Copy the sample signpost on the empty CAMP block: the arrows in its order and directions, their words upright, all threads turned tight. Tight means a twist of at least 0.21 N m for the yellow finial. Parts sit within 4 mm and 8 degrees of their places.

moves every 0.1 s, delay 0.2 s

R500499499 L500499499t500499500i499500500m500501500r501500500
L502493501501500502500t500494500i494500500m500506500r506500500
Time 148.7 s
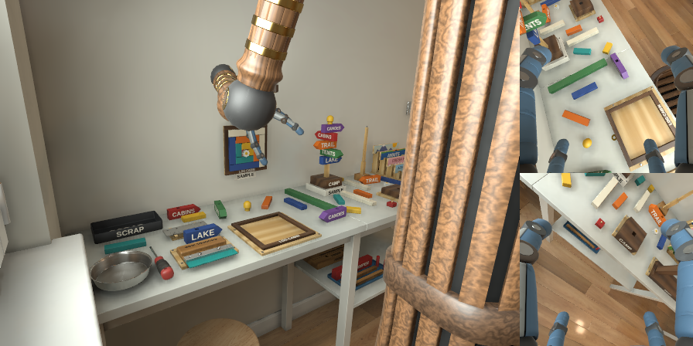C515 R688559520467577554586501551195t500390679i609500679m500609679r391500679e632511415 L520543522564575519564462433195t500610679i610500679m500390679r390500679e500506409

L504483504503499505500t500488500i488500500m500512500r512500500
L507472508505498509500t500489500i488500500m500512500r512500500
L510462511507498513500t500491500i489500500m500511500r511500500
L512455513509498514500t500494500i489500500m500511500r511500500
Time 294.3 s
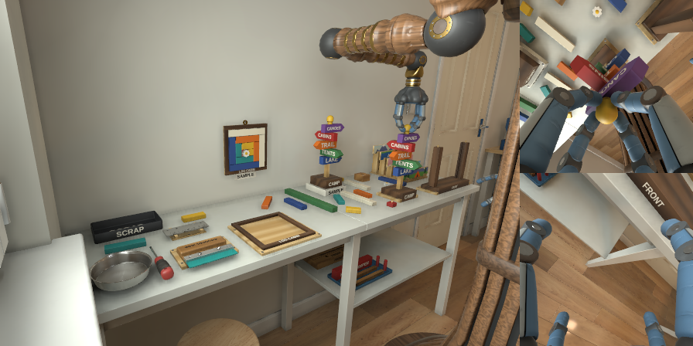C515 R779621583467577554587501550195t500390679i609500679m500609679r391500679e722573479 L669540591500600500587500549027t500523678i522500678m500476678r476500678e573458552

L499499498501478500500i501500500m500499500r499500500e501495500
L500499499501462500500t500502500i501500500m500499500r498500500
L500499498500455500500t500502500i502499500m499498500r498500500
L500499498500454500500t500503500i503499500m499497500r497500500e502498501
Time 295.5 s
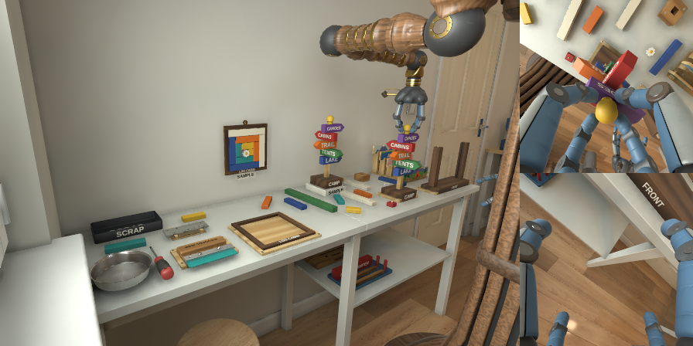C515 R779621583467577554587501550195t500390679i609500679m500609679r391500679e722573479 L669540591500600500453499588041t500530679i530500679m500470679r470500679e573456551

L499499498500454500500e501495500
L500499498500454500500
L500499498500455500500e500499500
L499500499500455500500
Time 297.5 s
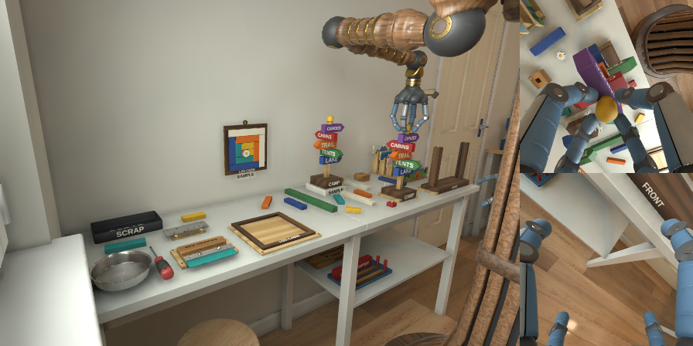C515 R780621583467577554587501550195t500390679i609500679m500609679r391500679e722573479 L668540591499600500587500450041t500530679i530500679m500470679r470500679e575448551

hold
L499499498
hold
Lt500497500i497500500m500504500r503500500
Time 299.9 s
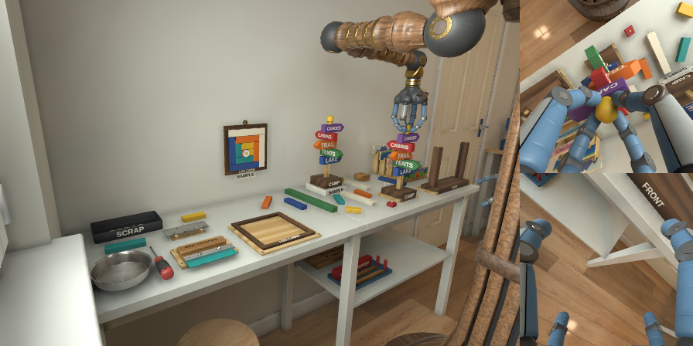C515 R779621583467577554587501550195t500390679i609500679m500609679r391500679e722573479 L669540591500600500420500440027t500524678i523500678m500478678r477501678e574453551

L499499498500547500500
L499499499500547500500e502502501
L499499499500548500500
L499499498500548500500e500502500
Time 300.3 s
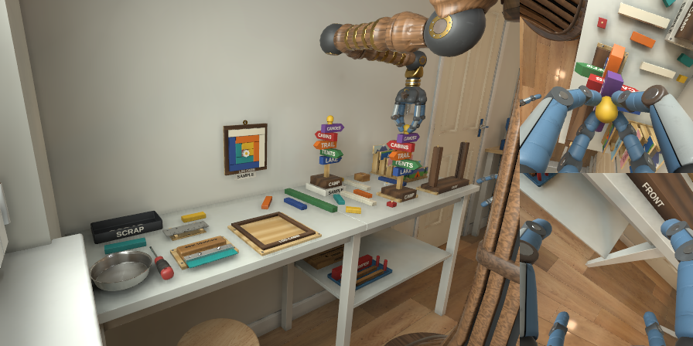C515 R780621583467577554587501550195t500390679i609500679m500609679r391500679e722573479 L669540591500600500400500499027t500524678i523500678m500477679r477500678e573455551

L499499498500547500500
L500499498501547500500e502501501
L500499499501547500500
L499499499500547500500e500501500
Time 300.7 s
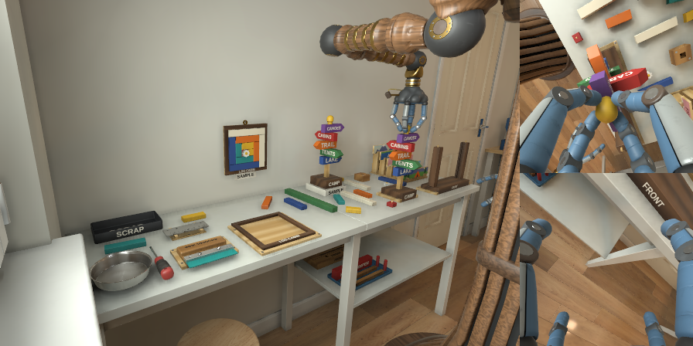C515 R779621583467577554587501550195t500390679i609500679m500609679r391500679e722573479 L669540591500600500431500572027t500524678i523500678m500477679r477500678e573455551

L499499498500547500500
L500499498500547500500e499504500
L500499499500547500500
L499499499500547500500e500500500
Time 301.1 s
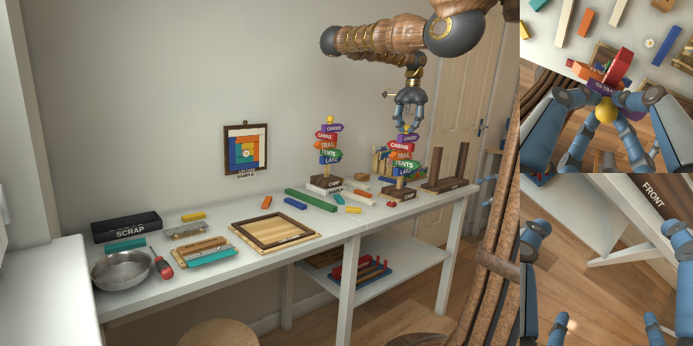C515 R780621583467577554587501550195t500390679i609500679m500609679r391500679e722573479 L669540591500600500495500600027t500524678i523500678m500477679r477500678e573457551

L499499498500547500500
L499499498500548500500e500502500
L500499498500548500500i489503494r511498494
L500499498500541500500e500500500
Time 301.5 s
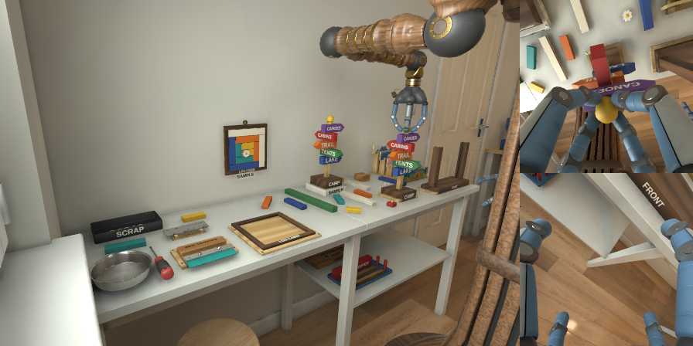C515 R779621583467577554587501550195t500390679i609500679m500609679r391500679e722573479 L668540591500600499562501578027t500524678i523500678m500477679r477501678e573457552

L499499499500523500500
L499499499
L500499498500501499500i489505495m504512494r512496494
hold
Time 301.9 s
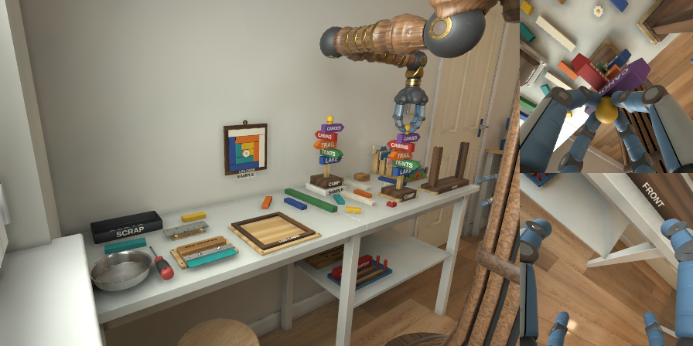C515 R779621583467577554587501550195t500390679i609500679m500609679r391500679e722573479 L668540591499600500587501550027t500524678i523499678m499477679r477502678e573457552

hold
L499499499501499500500t500495498i493503497m503508497r508497497
L500499499501494500500t500499499i498500499m500502499r502499499
L500499498500479500500t500501500i501500500m500499500r499500500
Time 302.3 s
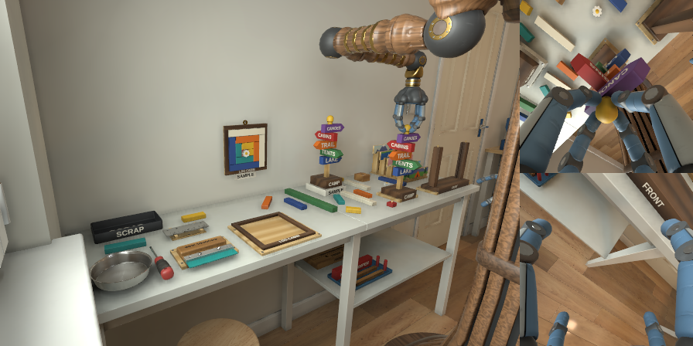C515 R779621583467577554587501550195t500390679i609500679m500609679r391500679e722573479 L668540591500600500587500550027t500524678i523500678m499478679r477501678e573457551

L499499498500465500500t500501500m500499500r498500500e502500501
L499500499500459500500t500502500i502499500m499498500r498501500
L499500499500457500500t500502499i502499499m499498499r498501499e500498500
L499499498500457500500t500504500i504499500m499496500r497501500
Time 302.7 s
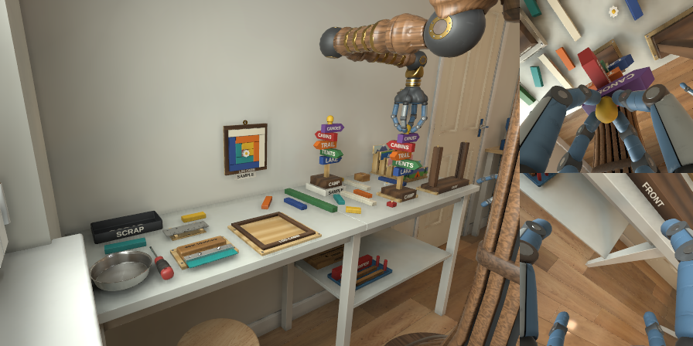C515 R780621583467577554587501550195t500390679i609500679m500609679r391500679e723573479 L669540591500600500556500583031t500526678i525500678m499475679r475501679e573457552

L500498498501457500500t500502500m500495500r496500500e500498500
L500499498501457500500t500502500i503500500r497499500
L499499499500457500500t500501500i502501500m501497500r498499500e500499500
L499500499500457500500t500502501
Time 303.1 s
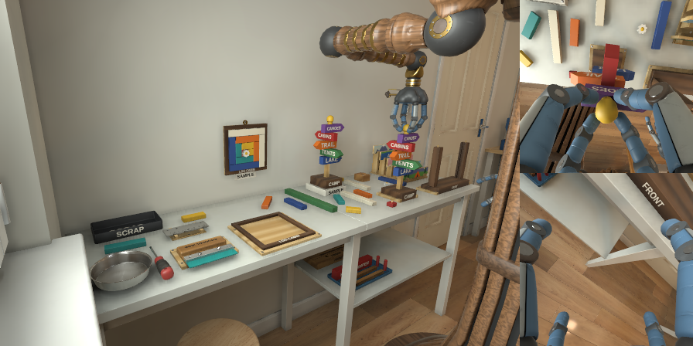C515 R780621583467577554587501550195t500390679i609500679m500609679r391500679e722572479 L669540591500600500493500600038t500529678i529499678m499471679r471501678e573457551

L500499499500457500500m501499500r499499501e500498500
L500499498500457500500i501500501
L499499498500460500500e501496500
L499500498500476500500
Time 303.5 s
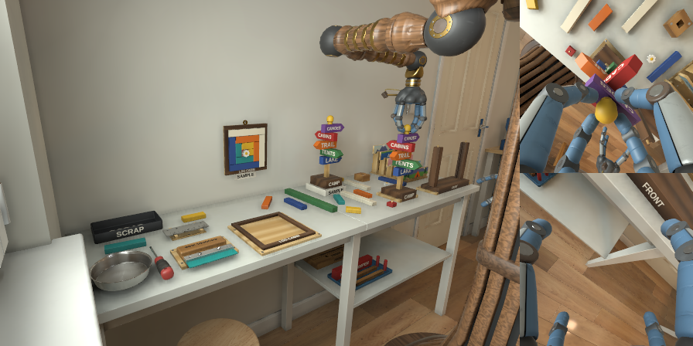C515 R779621583467577554587501550195t500390679i609500679m500609679r391500679e722572479 L669540591500600500433500575042t500531679i530500678m500469679r470500679e573456552

L499499499500492500500
hold
hold
Lt500497500i496500500m500503500r504500500
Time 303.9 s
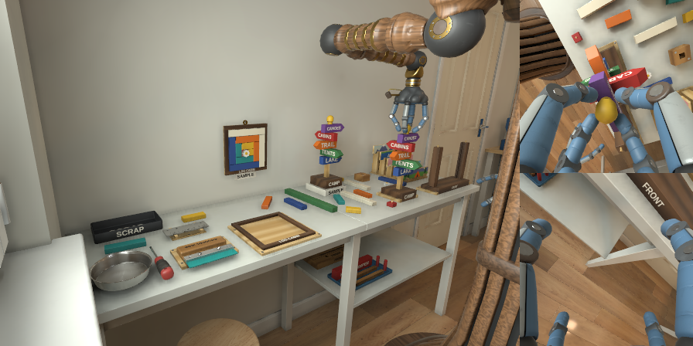C515 R779621583467577554587501550195t500390679i609500679m500609679r391500679e722573479 L669540591500600500419500558042t500531679i531500679m500469679r470500679e573455551

L500499498500501500500t500495500i494500500m500505500r506500500
L500499498500502500500t500495500
L499499498500503500500t500495500i494500500m500505500r506500500
L499499498501503500500t500495500i494500500m500505500r506500500
L499499499501504500500t500495500i494500500m500505500r503500500
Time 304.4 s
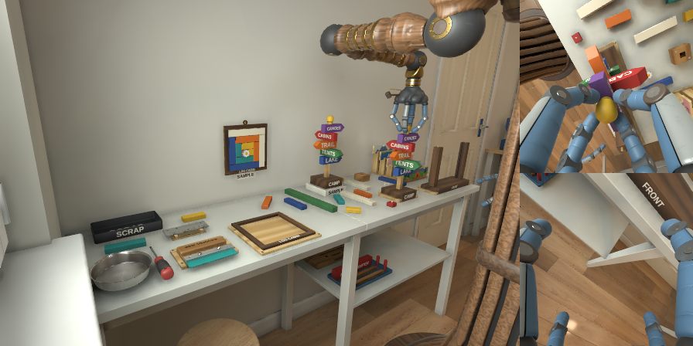C515 R779621583467577554587501550195t500390679i609500679m500609679r391500679e723573479 L669540591500600500420500560033t500526679i526500679m500474679r475500679e573455552

L499499499500507500500t500498499i496500498m500502499r504500498
L500500498500511500500t500493496i488501493m501511494r513500493
L500500498500517500500t500487492i479501487m501520488r522500487
L500499498500522500500t500483490i474501484m501525485r527499484
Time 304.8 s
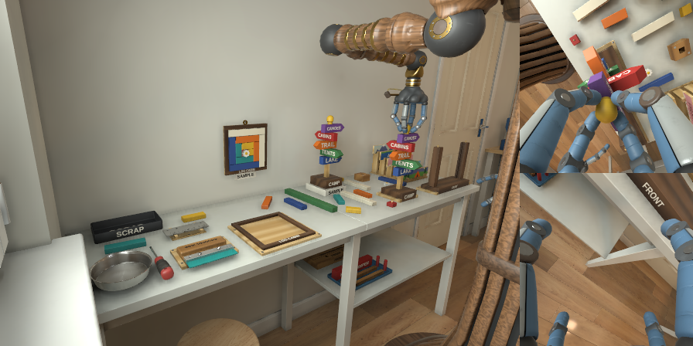C515 R779621583467577554587501550195t500390679i609500679m500609679r391500679e723573479 L668540591500600500424500565028t500524680i524499681m499476680r476500680e573455551

L499499499500524500500i475502485m502524486e500499500
L500498498500524500500i475503486m504524487r527497485
L500498498500524500500i476504486r526496485
L499498498500525500500i476505486m505524486
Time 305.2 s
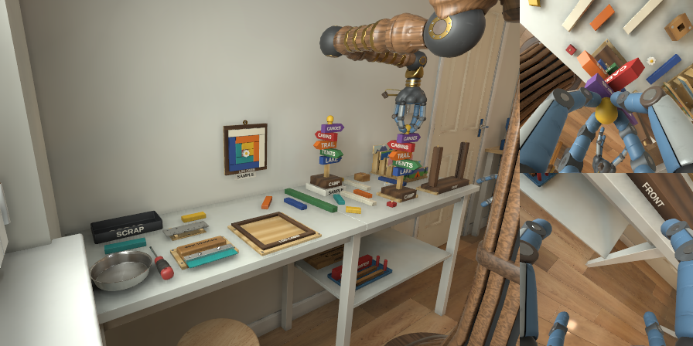C515 R779621583467577554587501550195t500390679i609500679m500609679r391500679e722573479 L668540591500600500451500587026t500522678i522498679m497477678r477502679e573456552

L499498499500525500500e500500500
L500498499500525500500
L500498498500525500500
L499498498500524500500i476506485m506524486r526494484e500500500
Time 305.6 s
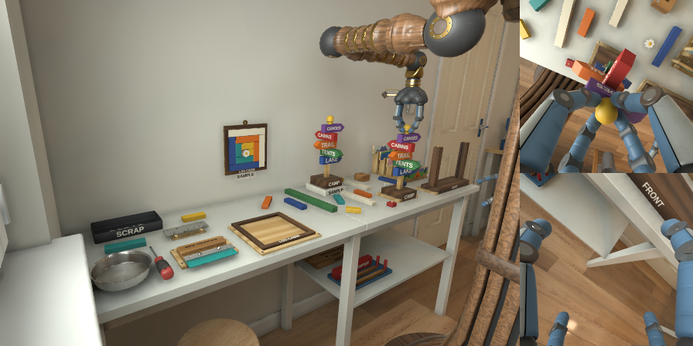C515 R779621583467577554587501550195t500390679i609500679m500609679r391500679e722573479 L668540591500600500481500598026t500522678i522498679m497477678r477502679e573457551

L499499499500524500500
L499498499500524500500i475509485m508524486r526491484
L499498498500518500500
L499498498500512500500i475511486m510524486r526490485
